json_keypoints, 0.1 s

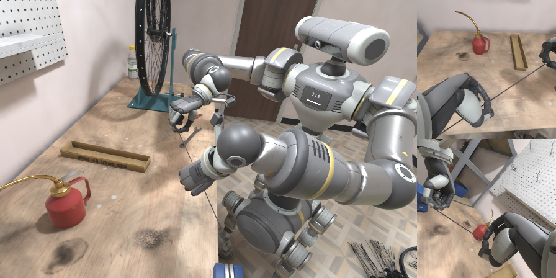R 609 -185 1089, 36 3 -93, 93 -4 36, 0, tips 14 31 90, 16 43 92, 6 37 54, -8 35 49, -18 35 44. L 645 -54 1046, -58 -32 -75, -79 42 44, 0, tips 15 -33 90, 16 -43 91, 6 -37 57, -8 -34 51, -18 -34 47. Camera 938 215 1413, -64 -55 -54, -71 69 13
{"right": {"points": [565.4, -188.5, 1200.3, 599.6, -184.7, 1084.9, 618.2, -185.5, 1092.1], "thumb": [14.3, 31.2, 90.4], "index": [16.5, 43.1, 91.6], "middle": [5.6, 37.1, 54.5], "ring": [-8.2, 35.2, 48.6], "little": [-18.1, 34.9, 44.1]}, "left": {"points": [714.7, -15.8, 1135.3, 636.7, -49.8, 1050.1, 652.6, -58.2, 1041.3], "thumb": [14.7, -32.9, 90.1], "index": [16.0, -42.9, 91.2], "middle": [5.5, -36.6, 57.4], "ring": [-8.2, -34.4, 50.9], "little": [-18.1, -33.9, 46.5]}}

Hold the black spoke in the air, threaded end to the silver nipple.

{"right": {"points": [567.1, -189.5, 1200.8, 599.5, -184.5, 1085.0, 618.3, -185.5, 1091.9], "thumb": [14.7, 35.0, 88.5], "index": [17.1, 39.7, 89.2], "middle": [5.6, 37.3, 54.9], "ring": [-8.3, 35.2, 48.4], "little": [-17.7, 34.5, 44.4]}, "left": {"points": [714.7, -15.9, 1135.4, 636.6, -49.9, 1050.2, 652.5, -58.2, 1041.3], "thumb": [14.5, -34.8, 89.2], "index": [15.9, -40.3, 89.5], "ring": [-8.3, -34.6, 51.1], "little": [-17.9, -33.9, 46.5]}}
